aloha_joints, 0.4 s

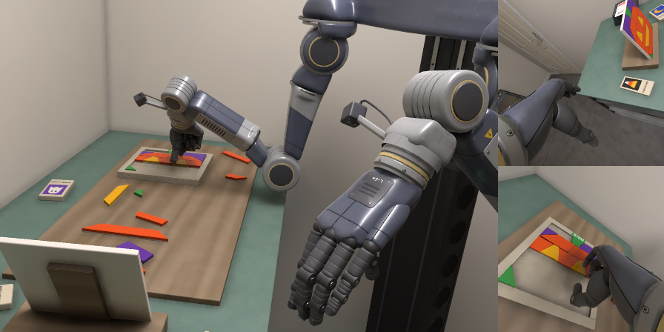R joints 46 17 -7 103 -39 -115 80, 269 -513 49, 6 -5 -100, -72 -70 -1, 23, tips 17 20 107, 16 73 108, 7 43 70, -10 40 61, -22 39 55. L joints 52 55 -49 105 40 -98 20, 517 277 198, 0 0 -100, -100 0 0, 96, tips 15 12 123, 21 -106 124, 4 -106 125, -13 -107 122, -28 -104 102. Torso joints 620. Base. Camera 911 596 517, -58 -73 -35, -80 60 7
[0.900, 0.960, -0.860, 1.834, 0.704, -1.702, 0.349, 1.00, 0.015, 0.012, 0.123, 0.021, -0.106, 0.124, 0.004, -0.106, 0.125, -0.013, -0.107, 0.122, -0.028, -0.104, 0.102, 0.794, 0.303, -0.125, 1.795, -0.676, -2.010, 1.395, 0.24, 0.017, 0.020, 0.107, 0.016, 0.073, 0.108, 0.007, 0.043, 0.070, -0.010, 0.040, 0.061, -0.022, 0.039, 0.055, 0.620, 0.000, 0.000, 0.000]

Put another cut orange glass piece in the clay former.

[0.901, 0.959, -0.859, 1.835, 0.705, -1.703, 0.349, 1.00, 0.015, 0.012, 0.123, 0.021, -0.106, 0.124, 0.004, -0.106, 0.125, -0.013, -0.107, 0.122, -0.028, -0.104, 0.102, 0.222, 0.365, 0.419, 1.750, -0.889, -2.010, 1.402, 0.23, 0.017, 0.021, 0.106, 0.016, 0.072, 0.107, 0.007, 0.044, 0.074, -0.010, 0.040, 0.064, -0.021, 0.039, 0.059, 0.621, 0.000, 0.000, 0.000]
